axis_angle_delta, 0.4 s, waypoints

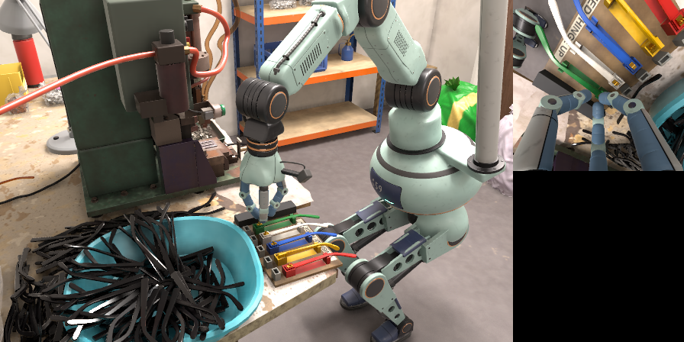R 538 215 52, 2 -1 -100, 99 17 1, 11, tips 0 -21 147, 8 4 147, -9 5 147. Base. Camera 847 926 593, -34 -80 -49, -92 40 -3

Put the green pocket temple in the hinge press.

position: -1.4 0.3 0.0; rotation: -0.07 -0.06 1.00 25.0; gripper: 1.0; thumb: 0.0 0.1 0.0; index: 0.0 0.0 -0.1; middle: 0.1 0.0 -0.1
base: 0.0 0.0 0.0
